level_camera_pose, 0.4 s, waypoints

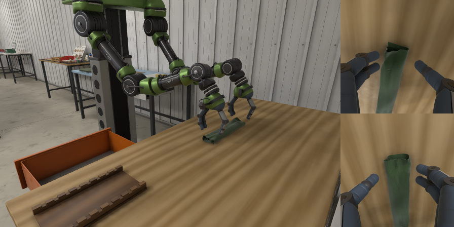R 170 362 820, -1 100 1, -73 -1 68, 66, tips 0 -42 146, 12 41 147, -12 40 147. L 340 363 985, -2 100 1, 77 2 -63, 61, tips 0 40 146, 12 -39 146, -12 -38 146. Base. Camera 1279, 0 34 94, 100 1 0
R543590455499600501427499568066t500500500i500500500m500500500 L585591496498600501577502437061t500500500i500500500m500500500 B500500500

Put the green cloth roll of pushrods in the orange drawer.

R542601455499600501427499568066 L585601496498600501577502437062
